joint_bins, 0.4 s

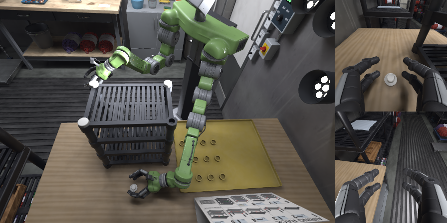R joints -18 7 81 50 112 111 -100, 672 -140 270, 75 -30 -59, -37 -93 0, 52, tips 18 -34 147, 18 34 147, -18 34 147, -18 -34 146. L joints 38 37 29 29 89 -90 40, 728 422 69, 75 -51 -42, -56 -83 0, 52, tips 18 34 147, 18 -34 147, -18 -34 147, -18 34 147. Torso joints 591. Base. Camera 772 667 947, -40 -46 -79, -81 59 7

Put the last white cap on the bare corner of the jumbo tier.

128 128 128 128 128 128 128 106 128 128 128 128 128 128 128 128 128 128 128 128 126 130 125 126 127 131 126 104 128 128 128 128 128 128 128 128 128 128 128 128 128 128 128 128
